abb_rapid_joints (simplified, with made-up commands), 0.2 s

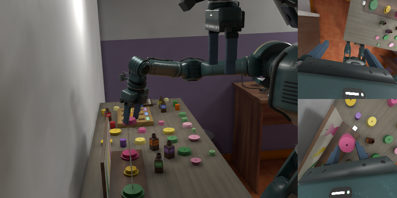R joints 83 27 -71 73 64 -101 -100, 599 -204 171, 19 -18 -97, -65 -76 2, 48. L joints 144 42 -108 91 -50 109 -131, 395 223 435, 0 0 -100, 0 -100 0, 110. Torso joints 367. Base. Camera 612 898 554, -7 -96 -27, -100 9 -4
T_ROB_R: MoveAbsJ [82.6,27.5,-71.5,73.2,63.7,-101.1,-99.7], v10, fine, tool0;
T_ROB_R: g_MoveTo 48.5;
T_ROB_L: MoveAbsJ [143.9,42.1,-108.2,90.5,-50.5,108.9,-131.2], v10, fine, tool0;
T_ROB_L: g_MoveTo 110.0;
Set_torso [367.1];
Set_base [0.0,0.0,0.0];

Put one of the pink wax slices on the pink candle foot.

T_ROB_R: MoveAbsJ [82.5,26.4,-71.5,72.3,63.5,-100.4,-99.6], v50, fine, tool0;
T_ROB_R: g_MoveTo 47.4;
T_ROB_L: MoveAbsJ [143.8,42.2,-108.3,90.7,-50.5,108.7,-131.2], v10, fine, tool0;
Set_base [-0.1,-0.1,0.0];
